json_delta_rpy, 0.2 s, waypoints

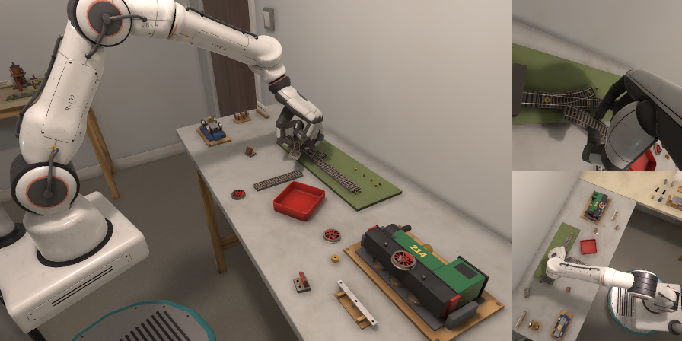R 675 -183 54, -25 3 -97, 58 -79 -18, 12, tips 25 43 155, 25 87 157, 9 64 90, -15 61 80, -31 59 73. Base. Camera 6 -746 541, 56 64 -54, 71 -70 -8

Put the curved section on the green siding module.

{"arm": {"position": {"x": 24.2, "y": -36.1, "z": -2.9}, "rotation": {"roll": -2.1, "pitch": -2.6, "yaw": 15.2}, "grip": 0.00, "thumb": {"thumb_x": 1.8, "thumb_y": 16.6, "thumb_z": -7.1}, "index": {"index_x": 2.5, "index_y": -15.2, "index_z": -7.3}, "middle": {"middle_x": 0.0, "middle_y": 0.1, "middle_z": 0.0}, "ring": {"ring_x": 0.1, "ring_y": 0.0, "ring_z": 0.0}, "little": {"little_x": 1.3, "little_y": 0.0, "little_z": 0.9}}}
